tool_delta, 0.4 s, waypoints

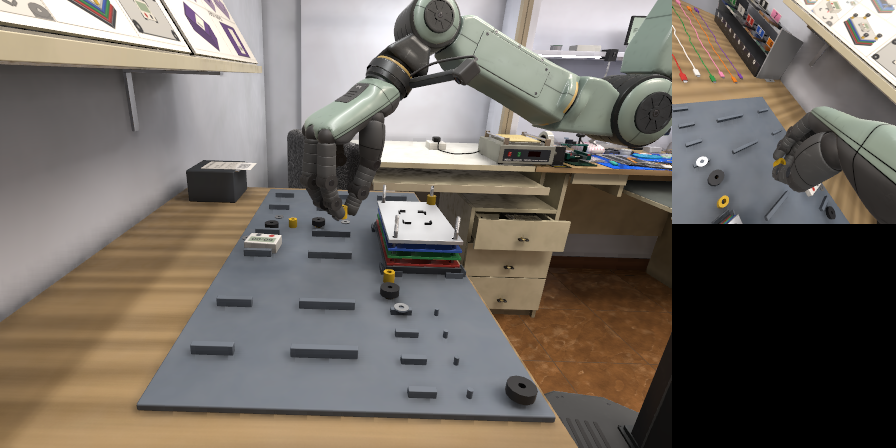R 13 160 497, -2 100 -1, -88 -3 -47, 4, tips 20 43 149, 31 68 150, 9 65 150, -14 52 67. Base. Camera 281, 1 36 93, 100 -3 0

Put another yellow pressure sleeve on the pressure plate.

R548353485499502486496t500515495i499493498m499492496r500500500
